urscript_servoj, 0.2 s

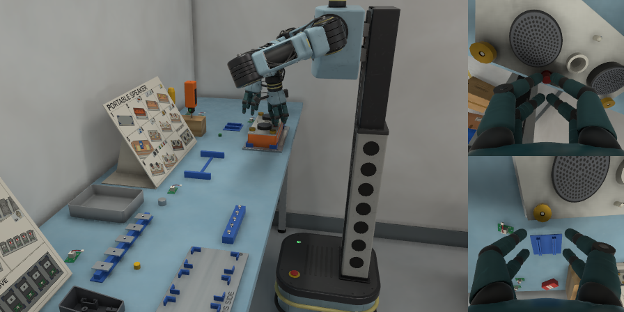R joints 61 47 -87 123 56 -84 -10, 382 -129 92, 14 -1 -99, 5 100 0, 56, tips 19 -36 131, 19 36 131, -19 36 132, -19 -36 132. L joints 69 23 -102 123 -111 76 39, 241 -4 85, -14 -11 -98, 46 -89 3, 10, tips 19 14 131, 19 -12 130, -19 -9 129, -19 8 130. Torso joints 756. Base. Camera 64 1582 597, 21 -90 -39, -98 -22 -1
servoj([1.0702, 0.8139, -1.5138, 2.1445, 0.9772, -1.4736, -0.1674]) # right
rq_move(128) # right
set_thumb([0.019, -0.036, 0.131]) # right
set_index([0.019, 0.036, 0.131]) # right
set_middle([-0.019, 0.036, 0.132]) # right
set_ring([-0.019, -0.036, 0.132]) # right
servoj([1.2115, 0.4056, -1.7809, 2.1484, -1.9287, 1.3344, 0.6838]) # left
rq_move(232) # left
set_thumb([0.019, 0.014, 0.131]) # left
set_index([0.019, -0.012, 0.130]) # left
set_middle([-0.019, -0.009, 0.129]) # left
set_ring([-0.019, 0.008, 0.130]) # left
set_torso([0.756])
set_base([0.000, 0.000, 0.0000])

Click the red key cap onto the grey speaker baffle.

rq_move(126) # right
set_thumb([0.019, -0.037, 0.131]) # right
set_middle([-0.019, 0.037, 0.132]) # right
rq_move(236) # left
set_thumb([0.019, 0.015, 0.131]) # left
set_index([0.019, -0.011, 0.130]) # left
set_middle([-0.019, -0.009, 0.130]) # left
set_base([0.000, 0.000, 0.0001])
